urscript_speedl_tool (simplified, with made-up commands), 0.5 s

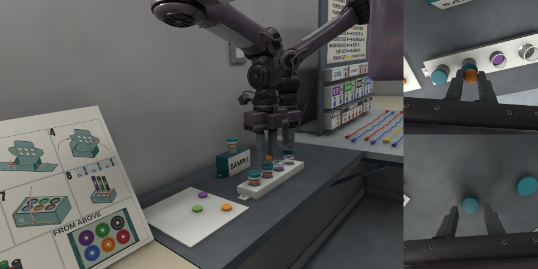R 283 286 961, 0 100 0, -6 0 100, 40. L 155 241 718, 0 100 -1, 90 0 43, 23. Base. Camera 324, -2 23 97, 100 9 0

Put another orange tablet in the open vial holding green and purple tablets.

right: speedl(in_tool([0.000, 0.000, 0.000, 0.00, 0.00, 0.00]), a=5)
right: rq_move(161)
left: speedl(in_tool([0.033, 0.102, 0.035, 0.00, 0.00, 0.00]), a=5)
left: rq_move(209)
set_base([0.000, 0.000, 0.000])
